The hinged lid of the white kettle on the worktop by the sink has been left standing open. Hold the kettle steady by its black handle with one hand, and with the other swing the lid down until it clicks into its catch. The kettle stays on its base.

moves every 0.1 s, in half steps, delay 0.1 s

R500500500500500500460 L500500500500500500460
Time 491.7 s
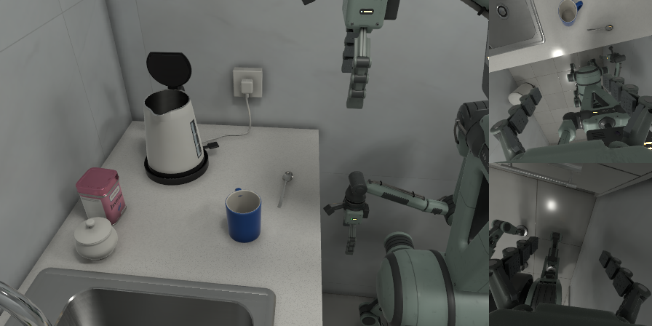C538 R577762480500600500513500599116e657728476 L539579397500600500513500599116e601559356

R498498495499498504460 L500500500500500500460
R494494485496496511460 L500500500500500500460
R489490475494494519500
R486488468492490525460
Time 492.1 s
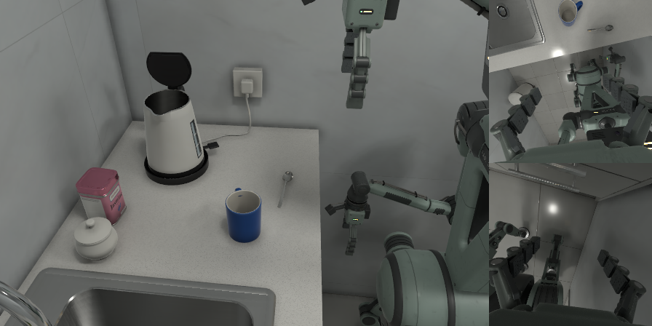C538 R575761477492600497510504599100e661727475 L539579397500600500513500599112e601559356

R485484463488488528460 L500500500500500500460
R484480461486488529462 L500500500500500500460
R482476460485486531500 L500500500500500500460
R481472462485486531500 L500500500500500500460
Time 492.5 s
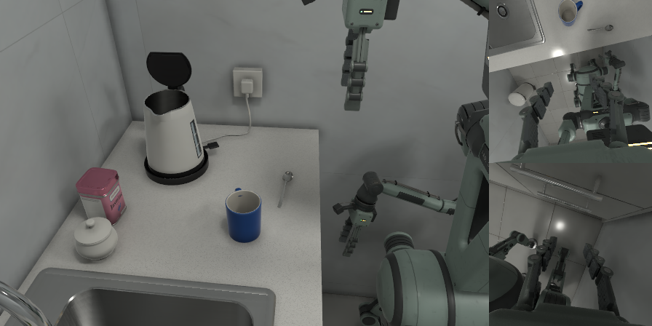C538 R572756469472595486499514599048e670725473 L538580397500600500513500599059e601559356

R483466464484486528500 L500500500500500500460
R482462466482484528500 L500500500500500500460
R481458468480484527500 L500500500500500500470
R480452472479484524500
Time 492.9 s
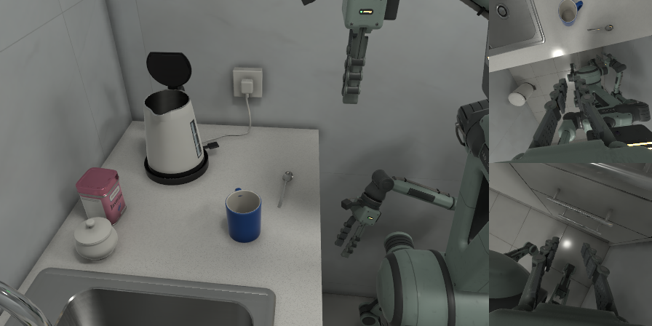C538 R567748461455584470483525595048e676723474 L538580397500600500513500599001e601559356

R481448475479482524500
R481442476478480522500e495502513
R482436477476480519500
R484430480476480519500
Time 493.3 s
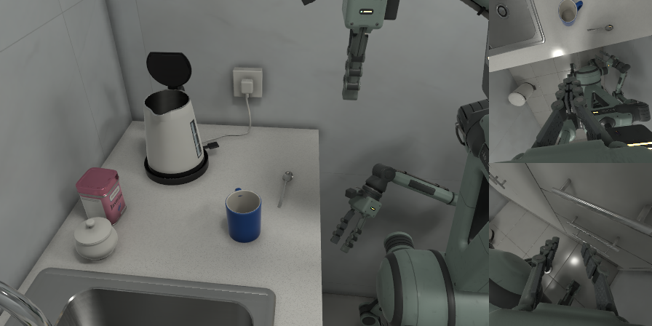C538 R563735456448569450465536586048e674723477 L538580397500600500513500599000e601559356

R486424480476478519500
R488420479477478518500
R490412480478478516500e453512520
R493404478477476518500e442512516
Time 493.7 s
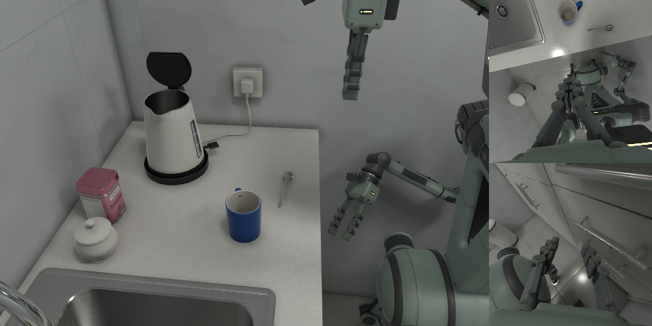C538 R561720452449554433449543574048e669724482 L538580397500600500513500599000e601559356

R493400477478476516500e437510518
R495398477478476514500e430508518
R497396478480478514500e427506515 L494502504499502504500
R494396479480482514500e424504512 L485508512499504508500e489506494
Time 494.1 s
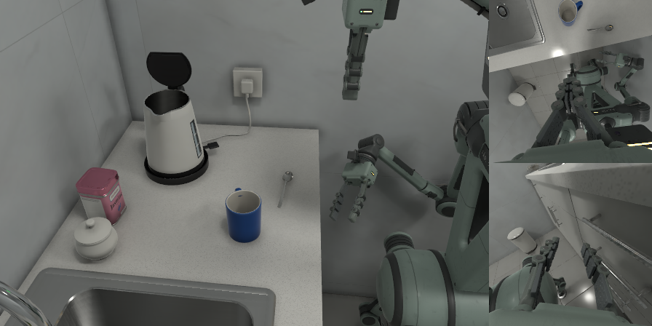C538 R560695446458534416430547554048e651727487 L538580398499600500514500599000e601559356

R491396484484486516500e421500509 L478514522498506512500e482508492
R485398488486490516500e417494507 L467518527497508516500e480508495
R472400497490498518500e415488509 L462518536496508518500e477508499
R458404505494506517500e412484510 L459520539497510520500e473512497
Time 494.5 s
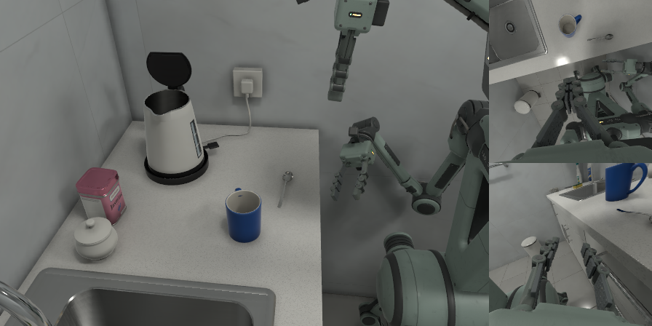C538 R556672444461521410421542544048e632726490 L532583404488599498519504598000e597561356

R445416513497516516500 L456522542499510523500e470514494
R430430520500526513500 L455520544499510523500e467516497
R419446525503534510500 L457518546499512523500e473514504
R416460530506536508500 L457518546500512523500e473514504
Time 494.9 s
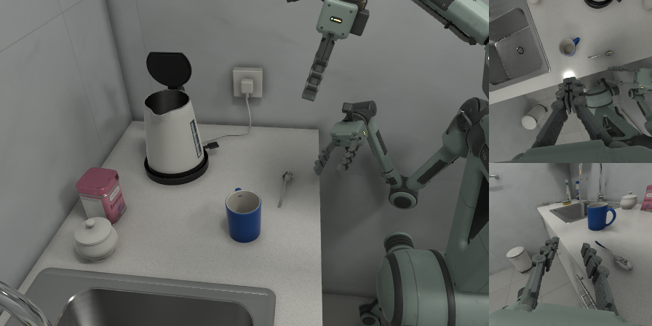C538 R541656448444517419426534558048e615720492 L522588413471596498526510596000e590564356

R417470533508536507500 L458516549501510522500e477512507
R416476537507538504500 L458514549501510522500
R416480541508538503500 L459514551501512522500
R417482545510536501500 L459512551503512522500
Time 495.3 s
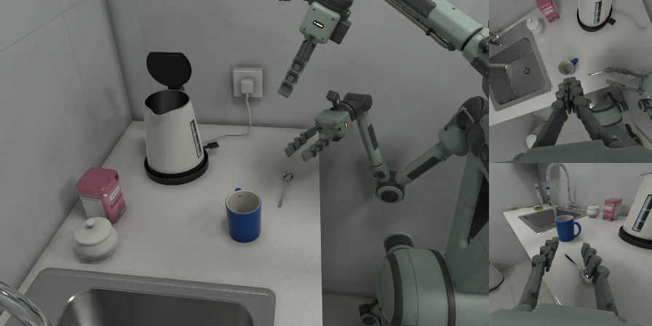C538 R523650456424519437443528577048e605715494 L513591424456590501531514594000e586566359

R417484550511536499500e454474503 L457510553503512522500
R419484552511538499500 L458508553503512522500
R420484555511538499500 L458510555503512522500
R423484558511536499500 L460510556505512523500
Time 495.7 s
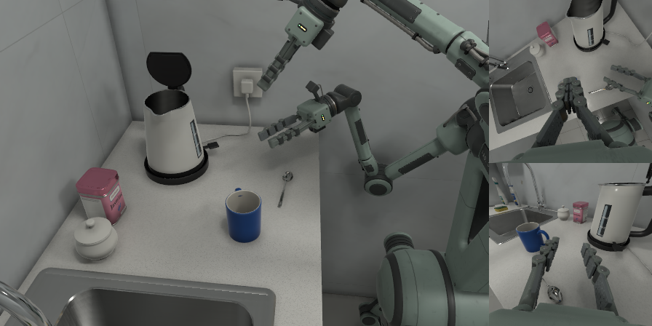C538 R505646467411524461466521592048e595708496 L503593436442581507537518591000e583567364

R425486559511536499500 L460508556506512521500
R426484561511538498500 L459506558506512521500e492506525
R426484561511536498500 L459506558506514519500e492508525
R428484562511536498500 L459504558508514520500
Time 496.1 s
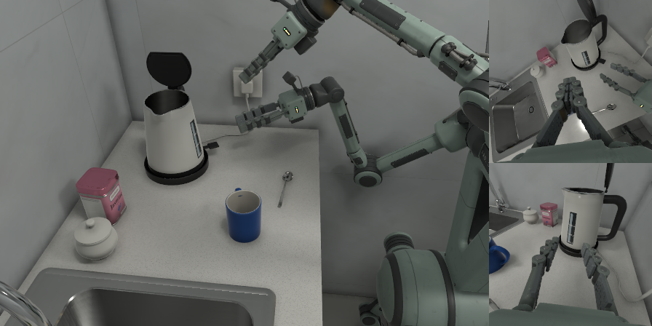C538 R489641480405527488491514599048e586700497 L494595449432571516543521588000e581569369

R429484565512536496500 L457504557508514520500
R431482565512536496500 L459506558508514520500
R436484563511534498500 L462504557507514517500
R443486556510532497500 L466500550507512515500
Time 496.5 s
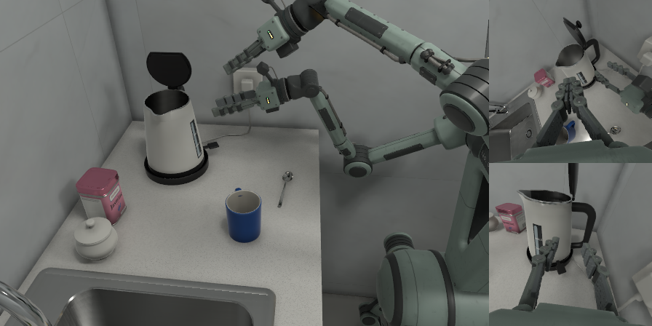C538 R474637494406530515518505598048e577690496 L485596462425560528549522584000e577573374

R451490549510526497500 L471500541506510513500
R464492536507520498500 L476500532505510510500
R480496523504512499500 L487502521
R490500509 L496500507503502503500
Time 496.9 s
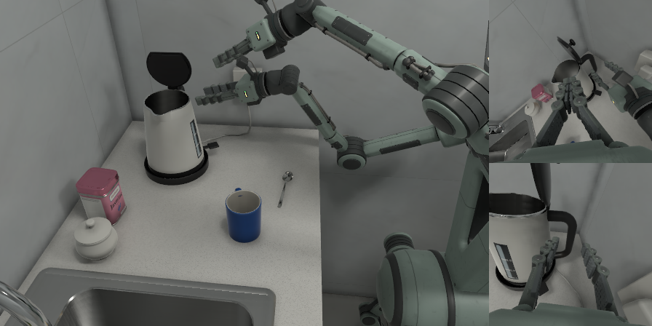C538 R466635502410530530532501595048e573684495 L481596469423554534553523582000e574576377

L499498502
R502502501500502500500 L499498497500500500500
hold
R500502500
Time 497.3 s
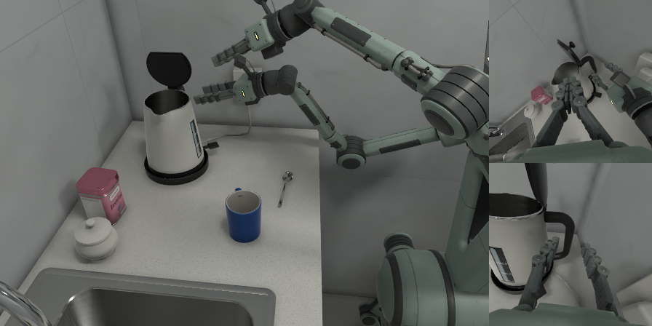C538 R466635502410530532533500594048e572683495 L480595469423553535553523582000e573576378

R482506504 L494500511501502503500
R456514510 L482500528504506508500
R437520517 L474502540504508512500
R432520521 L471500541504508512500
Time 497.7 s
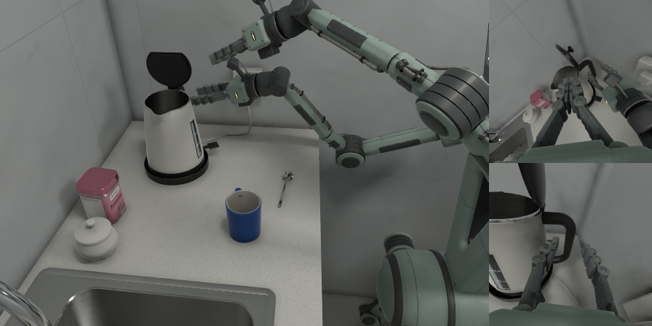C538 R459637504410530532533500594048e571682495 L478595473422550538554523581000e572578379

R443516518 L474498540504510512500
R458512513 L474496540506510513500
R475508506 L481498530506506508500
R490502503
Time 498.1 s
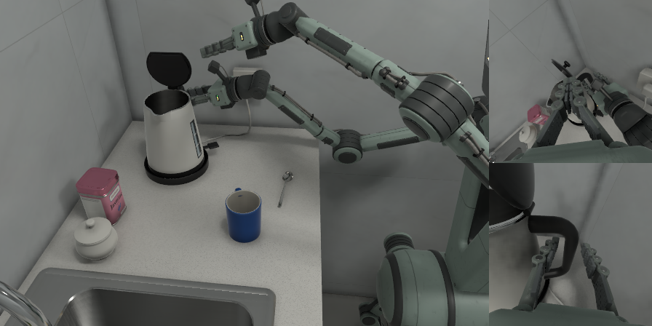C538 R448640508410530532533500594048e568676493 L472595483421541545557525578000e568584386

L499498502
R500500500500498500500
R500502500
R500502500500500500460
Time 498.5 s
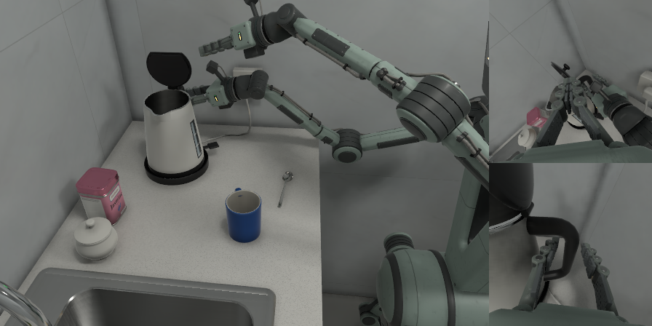C538 R447640508410530531533500595048e568676494 L471595483421541545557525578000e568584386

R500500500500500500460 L495500509501502504500
R500500500500500500460 L488500523502504507500
L479504535503506510500
R500500500500500500460 L474504538504506512500
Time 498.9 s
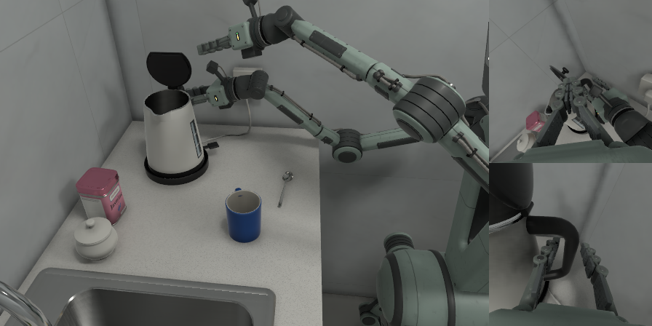C538 R447640508410530531533500594035e568676494 L469595487420536548558527577000e567587390

R500500500500500500465 L469506536506504515500
L466510533506504513500
L465512528504504512500
L467514522504504512500
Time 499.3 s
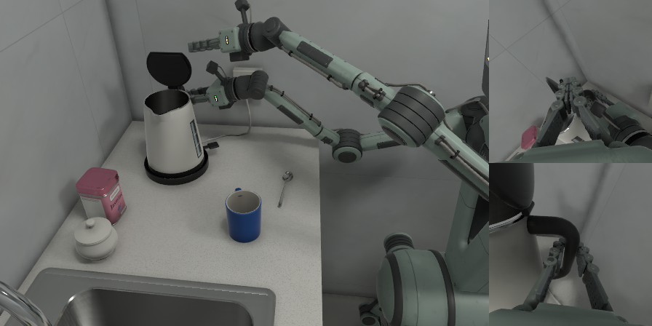C538 R447640508410530531533499595022e568676494 L462597494419527552558529576000e564595398

L476512509
L487508483504500501500
L493504466504498495500
R500500500 L493500458504496489500e497480467
